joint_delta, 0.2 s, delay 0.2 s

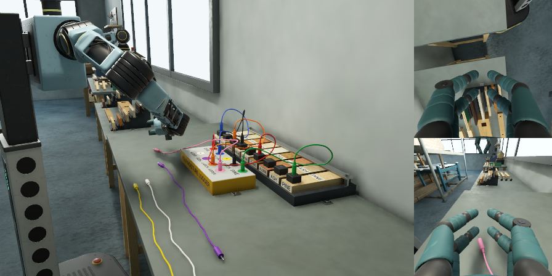R joints 13 75 -57 110 162 -41 -33, 353 -147 104, 17 95 -26, 99 -17 0, 14, tips 19 -15 131, 19 15 131, -19 16 131, -19 -15 131. L joints 70 74 -64 103 91 -98 3, 444 364 228, -4 -8 -100, -91 42 0, 14, tips 19 15 131, 19 -15 131, -19 -15 131, -19 15 131. Torso joints 739. Base. Camera -235 -1320 419, 55 79 -27, 82 -57 -2

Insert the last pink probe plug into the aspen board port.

R433428550425454475487501t500500501i500500500m500500500r500500500 L501500500500500499500499t500500500i500499500m500500500r500501500 B500500500
